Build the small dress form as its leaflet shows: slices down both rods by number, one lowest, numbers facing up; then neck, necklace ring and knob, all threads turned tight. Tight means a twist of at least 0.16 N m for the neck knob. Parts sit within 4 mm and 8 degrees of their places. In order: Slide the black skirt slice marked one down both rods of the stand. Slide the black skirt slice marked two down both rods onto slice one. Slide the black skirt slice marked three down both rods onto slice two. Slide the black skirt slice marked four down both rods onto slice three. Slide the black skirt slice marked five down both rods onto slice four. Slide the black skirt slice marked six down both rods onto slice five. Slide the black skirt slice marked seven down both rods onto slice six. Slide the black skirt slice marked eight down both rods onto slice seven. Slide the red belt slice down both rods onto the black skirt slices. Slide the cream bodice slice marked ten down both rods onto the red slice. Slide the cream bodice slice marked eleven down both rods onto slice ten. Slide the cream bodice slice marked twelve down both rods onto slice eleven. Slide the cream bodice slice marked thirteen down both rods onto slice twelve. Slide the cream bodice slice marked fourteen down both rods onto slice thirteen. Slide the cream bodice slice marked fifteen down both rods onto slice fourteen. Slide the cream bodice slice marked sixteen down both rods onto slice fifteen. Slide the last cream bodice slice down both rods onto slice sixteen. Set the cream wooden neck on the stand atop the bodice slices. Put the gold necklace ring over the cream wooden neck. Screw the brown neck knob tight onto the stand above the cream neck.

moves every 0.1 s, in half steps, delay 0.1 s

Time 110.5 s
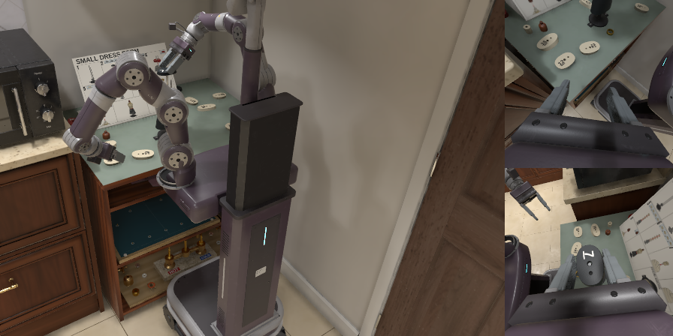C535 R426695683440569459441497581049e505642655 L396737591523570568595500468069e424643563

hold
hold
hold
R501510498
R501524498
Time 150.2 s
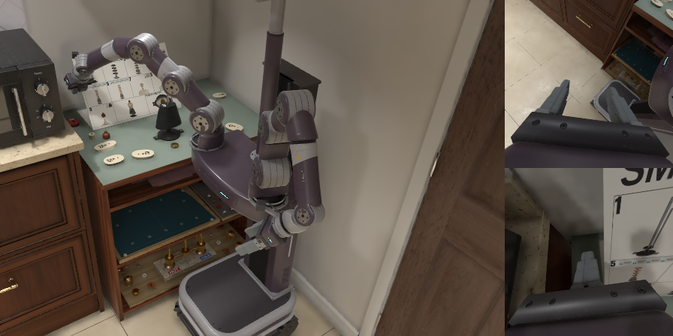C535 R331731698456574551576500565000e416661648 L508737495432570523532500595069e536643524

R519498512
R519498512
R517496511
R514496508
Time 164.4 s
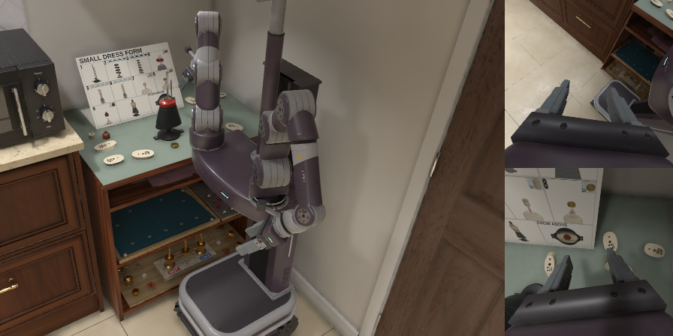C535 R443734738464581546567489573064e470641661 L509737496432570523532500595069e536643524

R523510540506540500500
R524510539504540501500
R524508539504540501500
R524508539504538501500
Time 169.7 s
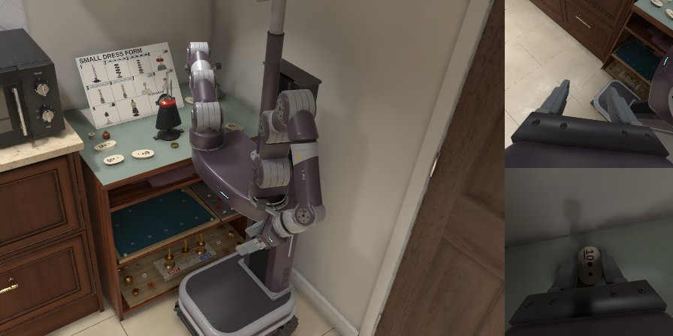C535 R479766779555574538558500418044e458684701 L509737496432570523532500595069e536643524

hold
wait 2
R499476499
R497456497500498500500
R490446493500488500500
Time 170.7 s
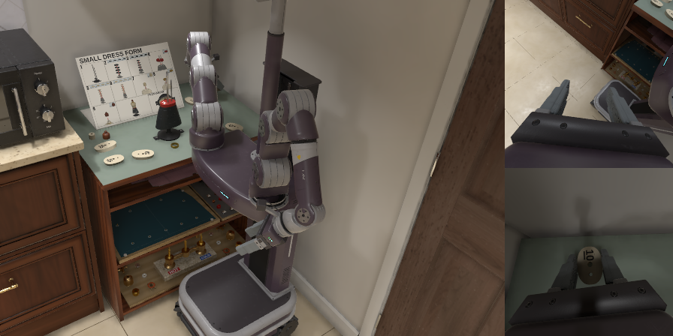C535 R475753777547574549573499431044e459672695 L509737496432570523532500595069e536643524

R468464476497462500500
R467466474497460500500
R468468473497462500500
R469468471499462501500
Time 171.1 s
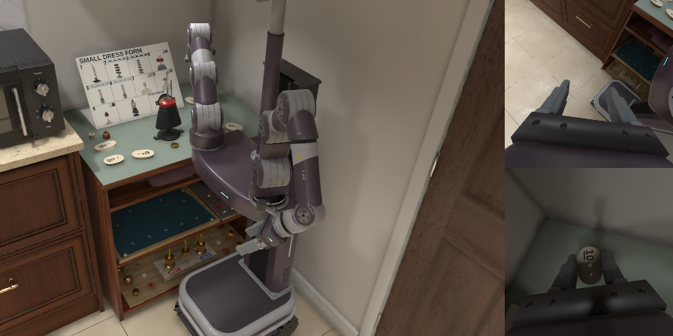C535 R468745772532574560589498455044e460661687 L509737496432570523532500595069e536643524

R468468470500462500500
R468470467500460500500
R468470467499460501500
R468470467499462501500
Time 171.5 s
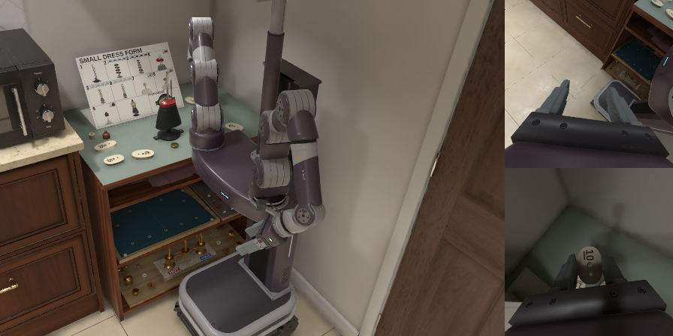C535 R461739766514574566598497482044e463652678 L509737496432570523532500595069e536643524

R466470466500462500500
R466472463500460500500
R469472463500462500500
R476478472500472500500
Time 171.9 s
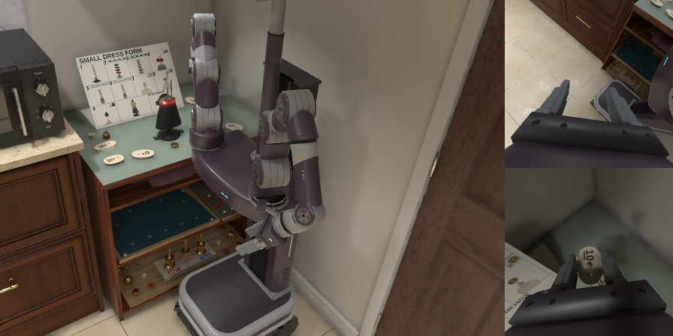C535 R454733759495574568599496511044e466646669 L509737496432570523532500595069e536643524

R484488479499480501500
R487492482497484500500
R487490485499486499500
R487488485500486500500
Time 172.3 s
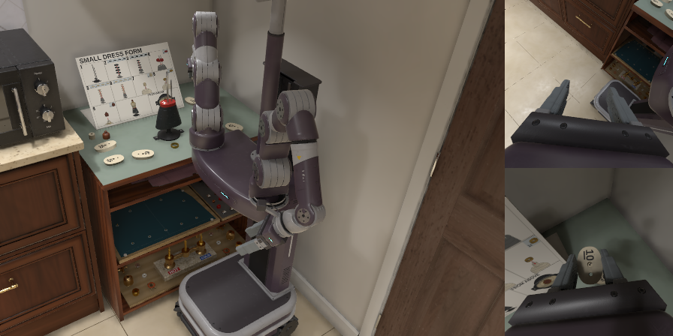C535 R451730755486574566597496525044e467643665 L509737496432570523532500595069e536643524

R482484478499478501500
R476476467500470500500
R470472458500464500500
R469470454500462500500
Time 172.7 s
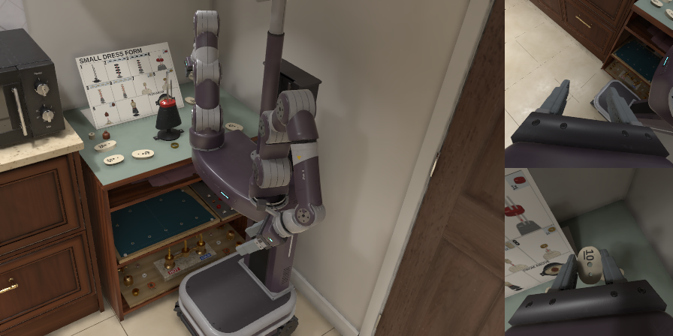C535 R446726749475574562591495542044e468640661 L509737496432570523532500595069e536643524

R469468454500460500500
R469470454499460501500
R470468453499460501500
R472468451500460500500
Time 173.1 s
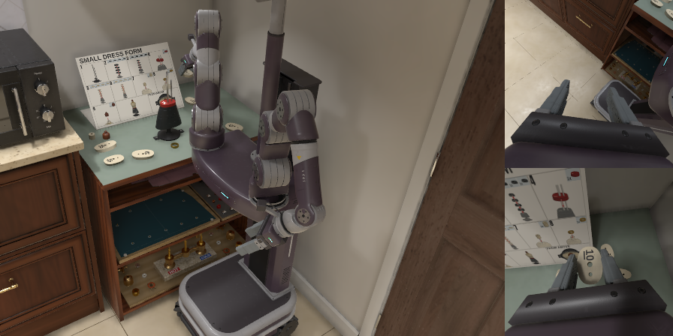C535 R440719739458574553575495566044e470637654 L509737496432570523532500595069e536643524

R473468453499460499500
R473468453499460499500
R474468451497460500500
R477466451499460501500
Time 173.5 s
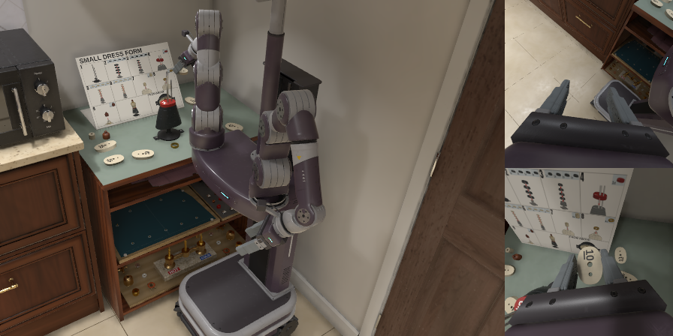C535 R434713729446575538552494585044e471636648 L509737496432570523532500595069e536643524

R479464450499460501500
R481466450499460499500
R484466450499460499500
R487466449497460500500
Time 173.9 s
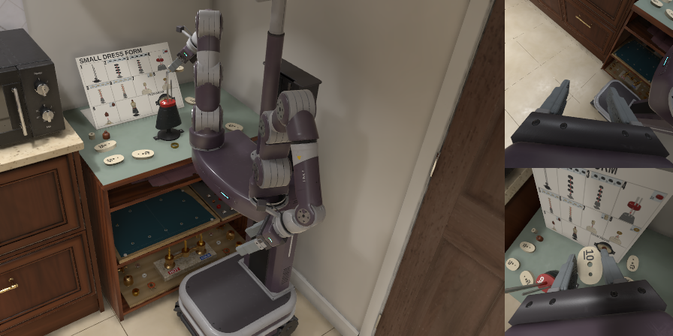C535 R430706718438576521526494596044e472635644 L509737496432570523532500595069e536643524

R490466449499460501500
R491466451499460501500
R493466449496460502500
R493466449496460502500
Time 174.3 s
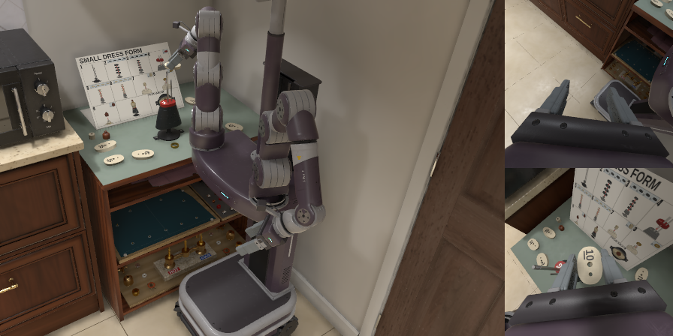C535 R428699707435576502497495600044e472634642 L509737496432570523532500595069e536643524

R494468451497460503500
R497470451499460501500
R497472451497460500500
R497472451496460502500
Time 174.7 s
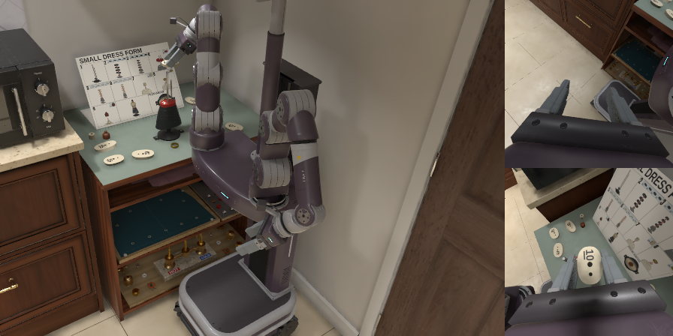C535 R428693696437576482469496595044e472634641 L509737496432570523532500595069e536643524

R497476453497462503500
R496482452497460503500
R496488461496466502500
R496494475496478502500
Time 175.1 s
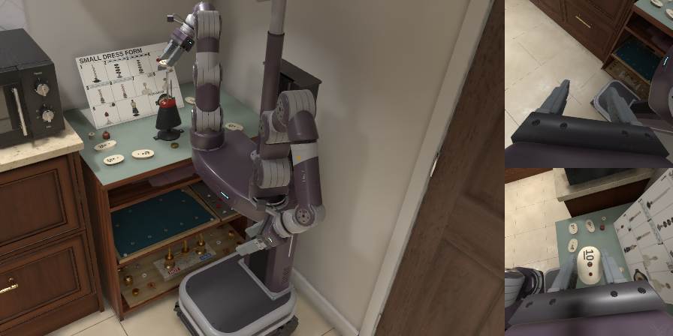C535 R427688686445575464443498582044e471634641 L509737496432570523532500595069e536643524

R498512484499488501500
R498530487499490501500
R498530490500492500500
hold
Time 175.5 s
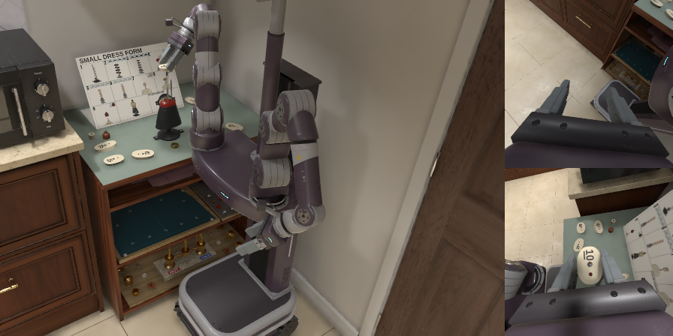C535 R427692683448574457436499576044e470634642 L509737496432570523532500595069e536643524

hold
R500498500500500500500
hold
hold
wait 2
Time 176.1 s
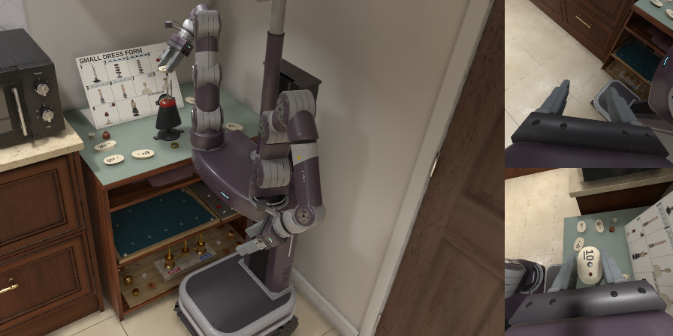C535 R427693683449574457435499576044e470634643 L509737496432570523532500595069e536643524

hold
R500502500
hold
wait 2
R499498499503500500500
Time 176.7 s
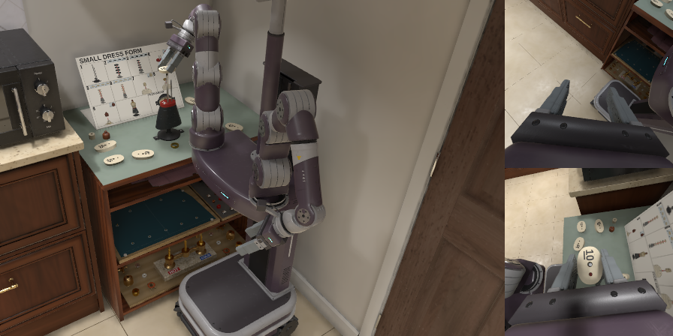C535 R427694683448574457435499576044e470634643 L509737496432570523532500595069e536643524

R499498499507500501500
R499502499
R500506500
R500512500
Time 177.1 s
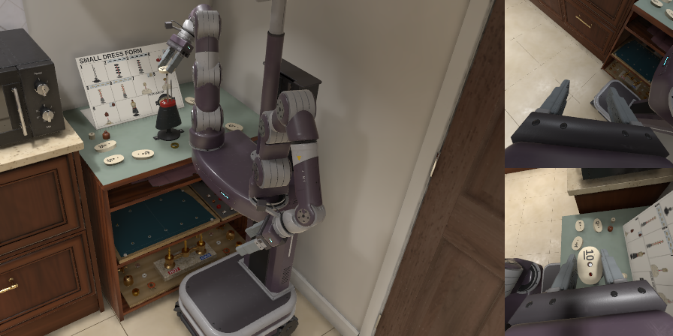C535 R427694683448575460435496576044e470634642 L509737495432570523532500595069e536643524

R499514499
R499510499
hold
hold
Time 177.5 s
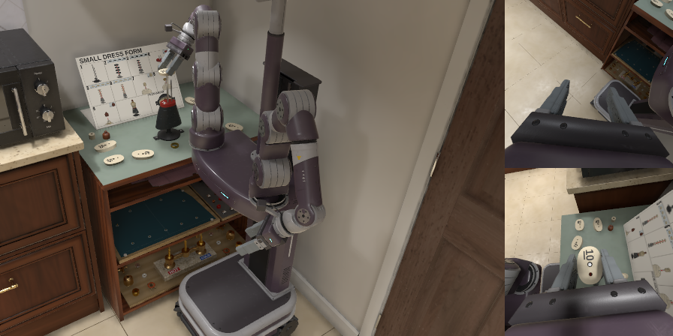C535 R427696683448575459435496576044e470634642 L509737496432570523532500595069e536643524

R500512500
R500524500
R499534499
R500540497
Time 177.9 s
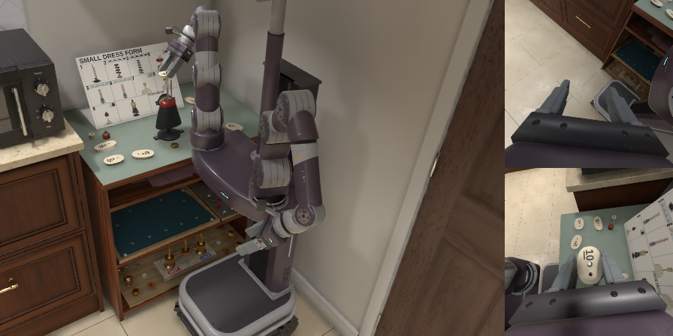C535 R427700683448575459435496576044e470634643 L509737496432570523532500595069e536643524

R501548499
R500556500
R499558499
R500556497
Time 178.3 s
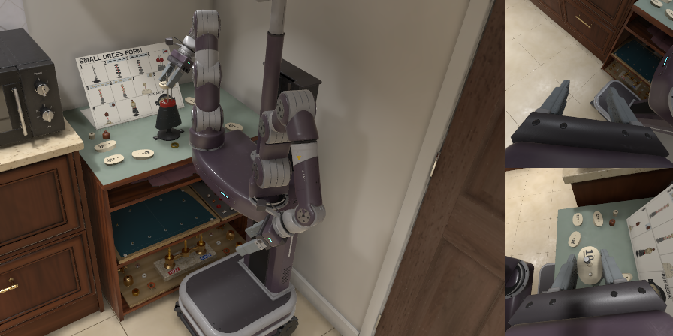C535 R427711683448575459435496576044e469635647 L509737496432570523532500595069e536643524

R500556497
R500554497
R501544499
R500534500
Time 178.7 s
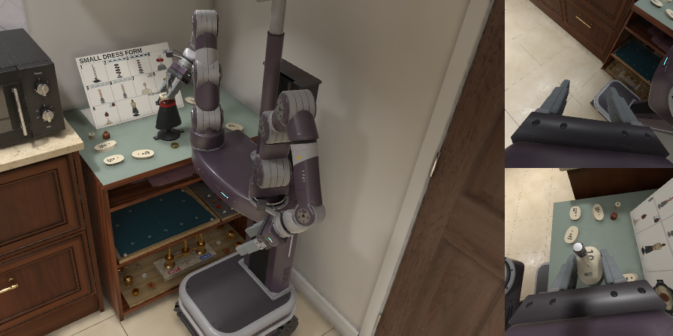C535 R427723683448575460435496576044e468637653 L509737496432570523532500595069e536643524

R499520499
R500510497500500500517
hold
hold
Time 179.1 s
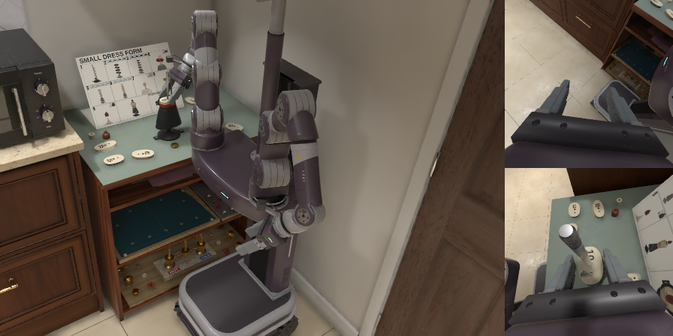C535 R427727683448575459435496576061e467639656 L509737496432570523532500595069e536643524

hold
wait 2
R509484508
R520470519
R532462533501502499500
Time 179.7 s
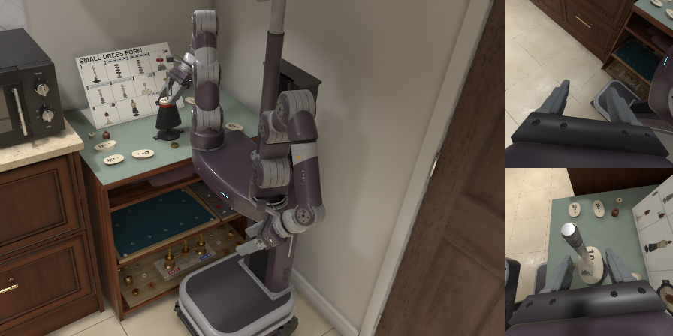C535 R428726683448575459435496576061e468638656 L509737496432570523532500595069e536643524

R535462547503506497500
R518480572504516496500
R493504589504524496500
R454524581504530498500
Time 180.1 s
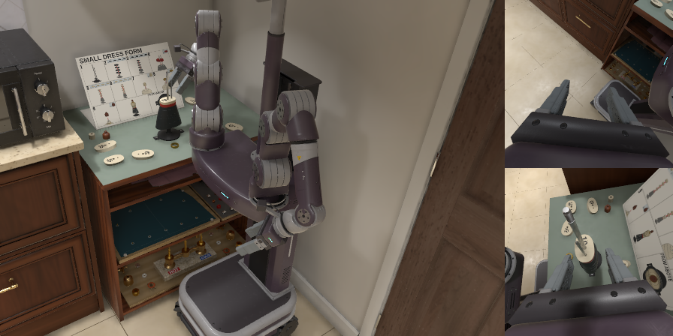C535 R434719694447577464439496579061e470639657 L509737495432570523532500595069e536643524

R425536559501534501500
R409544533499536501500
R406548513499534501500
R405550502499534501500
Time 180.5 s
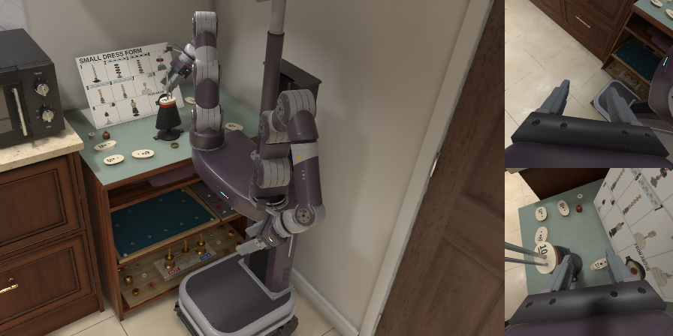C535 R420726707440577476459496591061e466643665 L509737496432570523532500595069e536643524

R411548499496532502500
R436536498497524500500
R459522497499516501500
R457520496499516501500
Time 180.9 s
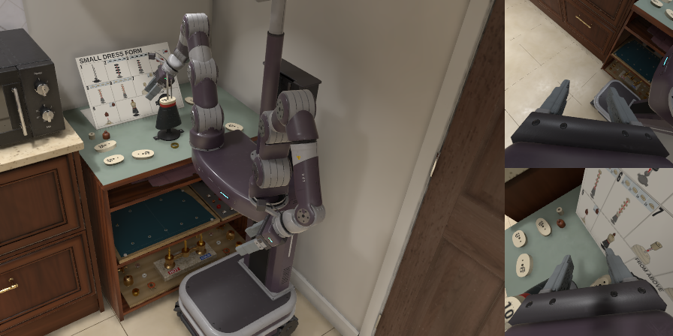C535 R403736707436576487478499598061e458646667 L508737496432570523532500595069e536643524

R450526495497518500500
R466520495499512499500
R487506499
R499498499501502501500
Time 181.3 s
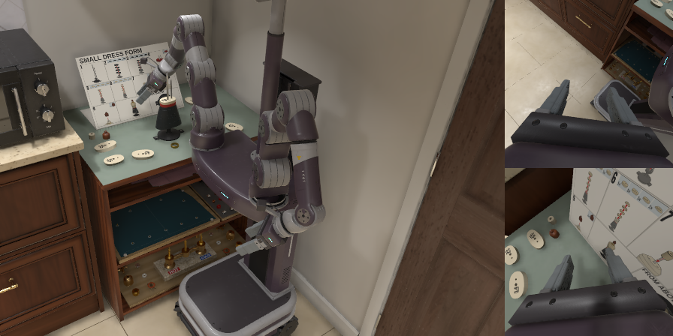C535 R394740707435576492489501599061e453648668 L508737496432570523532500595069e536643524

hold
hold
Re501502499 Le501498499
R500496500 L500496500
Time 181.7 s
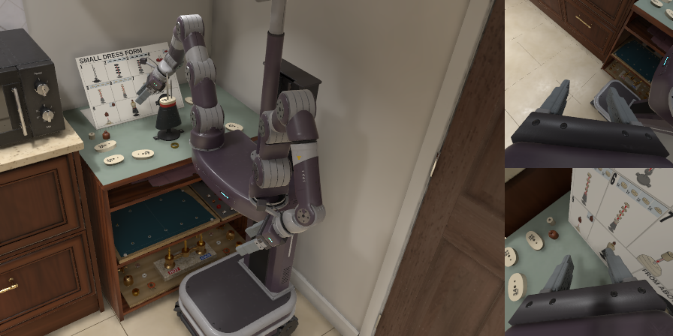C535 R394740707435575493489500599061e453647668 L509737496432570523532500595069e536643524

R500488500e500490500 L500488500e500488500
R500478500e499478501 L500480497e500480497
R499470499e499470501 L500472497e500472497
R500464497e500464500 L500464500e501464499
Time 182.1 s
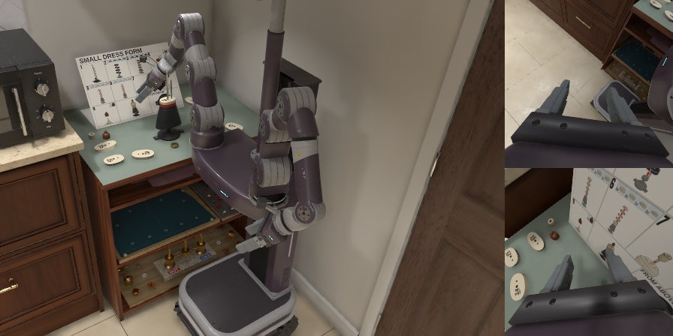C535 R394738707435575493489500599061e454645668 L509735496432570523532500595069e536641524

R501456499e500456500 L500456500e500454500
R500448500e500450500 L501450499e500450500
R500444500e501448496 L501444499e499450504
R500444497e503450494 L499444499e497452506
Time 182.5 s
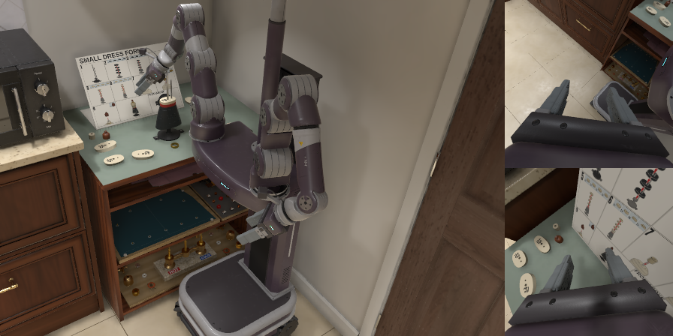C535 R394728707435575493489500599061e454636667 L509725496432570523532500595069e536632524

R501448499e501452496 L499450499e499454504
R500452500e500454500 L500454500e500454500
R500456500e499456501 L500456500e501456499
R500454497e500456500 L500456500e501456499
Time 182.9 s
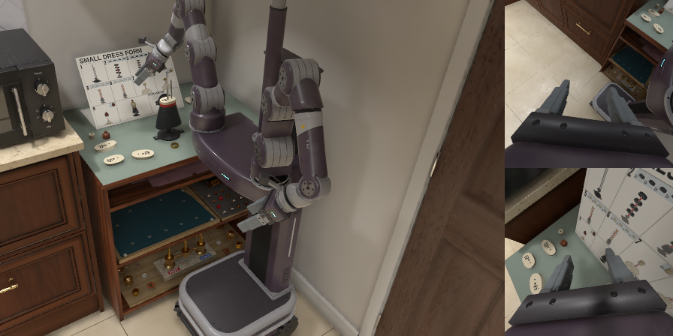C535 R394717707435575493490500599061e454626667 L509714496432570523532500595069e536621525

R500454497e500456500 L500456497e500456500
R499452499e500454500 L500454497e500456500
R500454500e500454500 L500454500e500454500
R500454500e500454500 L500454500e500454500
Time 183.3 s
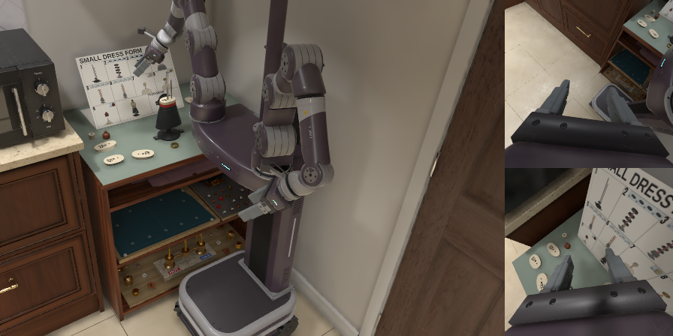C535 R394707707435575493489500599061e454616667 L509705496432570523532500595069e536612525

R501452499e500454500 L501454499e500454500
R500456497e499456501 L500458497e500456497
R500456497e499456501 L500458497e500456497
R499452499e500454500 L499452499e500454500
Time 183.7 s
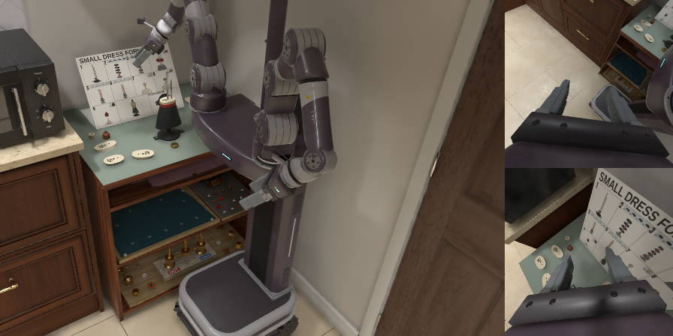C535 R394698707435575493489500599061e454606667 L509695496432570523532500595069e536602525

R500450500e500454500 L500452500e499452501
R500454500e500456500 L500456500e501454499
R501454499e500456500 L501456499e500456500
R500456497e499456501 L500456497e500456500
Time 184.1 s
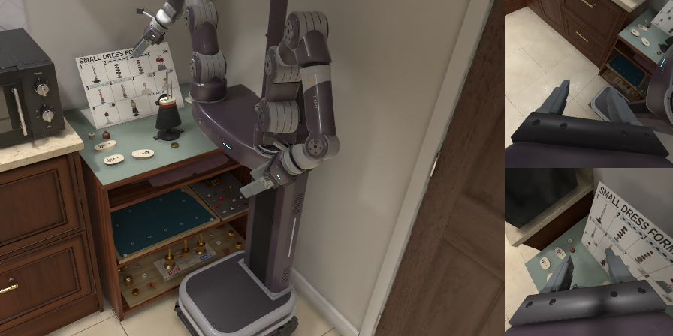C535 R394688707435575493489500599061e454596667 L509685496432570523532500595069e536592525

R500456497e499456501 L500454497e500456500
R500454500e500454500 L500454500e500454500
R500454500e500454500 L500456500e501454499
R501454499e500456500 L500456500e501454499
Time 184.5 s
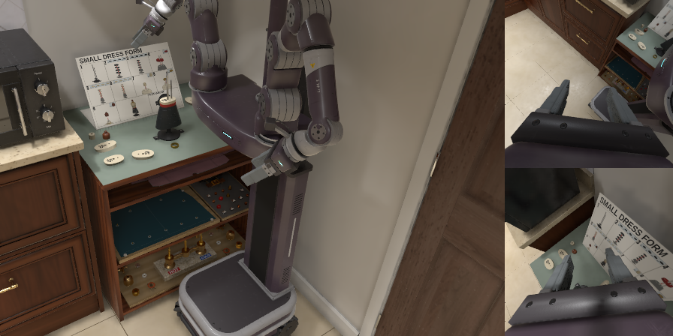C535 R394678707435575493489500599061e454587667 L509675496432570523532500595069e536582525

R500456497e500456500 L500458497e501458499
R499462499e499458504 L500464497e501460496
R499470499e496466507 L499472499e503464491
R500480500e499476504 L500480500e501476496
